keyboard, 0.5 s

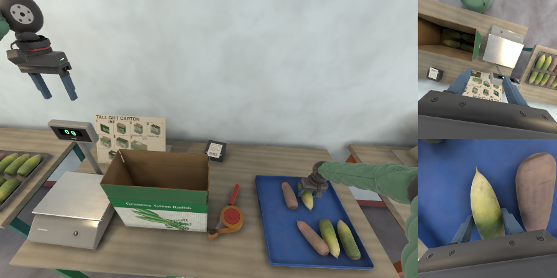R 540 886 539, 0 100 1, -100 0 8, 60. L -444 297 510, -1 100 -7, -100 0 5, 70. Base. Camera 915, 2 68 74, 100 -2 0

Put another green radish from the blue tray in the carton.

R> x7
